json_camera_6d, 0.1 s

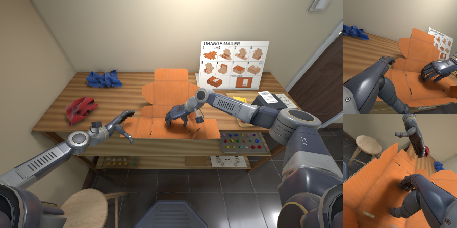R 30 56 727, -1 61 79, -100 -3 1, 63, tips 15 6 125, 21 84 125, 4 85 125, -13 85 121, -28 87 109. L -178 61 654, 83 25 50, 14 78 -61, 96, tips 15 36 106, 21 -130 107, 4 -130 108, -13 -131 105, -30 -124 85. Base. Head 0 50. Camera 1412, 0 -64 -77
{"right": {"position": [0.030, 0.056, 0.727], "rotation": [-0.028, 0.793, -0.608, -1.000, -0.026, 0.013], "gripper": 0.063, "thumb": [0.015, 0.006, 0.125], "index": [0.021, 0.084, 0.125], "middle": [0.004, 0.085, 0.125], "ring": [-0.013, 0.085, 0.121], "little": [-0.028, 0.087, 0.109]}, "left": {"position": [-0.178, 0.061, 0.654], "rotation": [0.541, -0.577, -0.612, 0.136, 0.779, -0.613], "gripper": 0.096, "thumb": [0.015, 0.036, 0.106], "index": [0.021, -0.130, 0.107], "middle": [0.004, -0.130, 0.108], "ring": [-0.013, -0.131, 0.105], "little": [-0.030, -0.124, 0.085]}, "base": [0.000, 0.000, 0.000], "head": [-0.001, 0.879]}

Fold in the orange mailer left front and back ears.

{"right": {"position": [0.034, 0.072, 0.743], "rotation": [-0.020, 0.791, -0.611, -1.000, -0.024, 0.001], "gripper": 0.048, "thumb": [0.014, 0.012, 0.125], "index": [0.020, 0.086, 0.125], "middle": [0.004, 0.086, 0.125], "ring": [-0.013, 0.085, 0.121], "little": [-0.028, 0.088, 0.109]}, "left": {"position": [-0.177, 0.068, 0.671], "rotation": [0.468, -0.616, -0.634, 0.216, 0.775, -0.594], "gripper": 0.096, "thumb": [0.015, 0.036, 0.106], "index": [0.021, -0.130, 0.107], "middle": [0.004, -0.130, 0.108], "ring": [-0.013, -0.131, 0.105], "little": [-0.031, -0.126, 0.084]}, "base": [0.000, 0.000, 0.000], "head": [-0.001, 0.879]}
